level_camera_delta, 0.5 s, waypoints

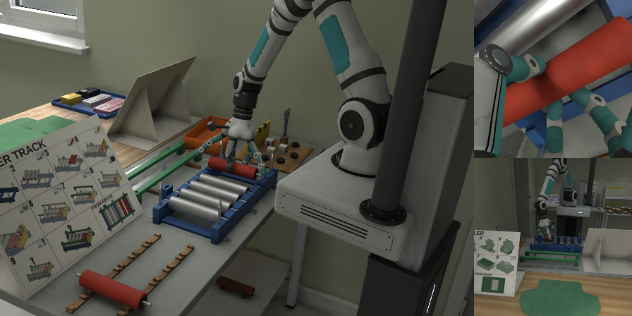R 38 670 1387, -10 97 -20, 42 23 88, 35, tips 0 -25 146, 112 -36 129, 13 22 146, -13 22 146, -111 -36 129. Base. Camera 756, 3 42 91, 100 -7 0

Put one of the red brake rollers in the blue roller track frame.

R501517499501499501485t500530480i500500500m487477485r512476485l500500500 B500500500
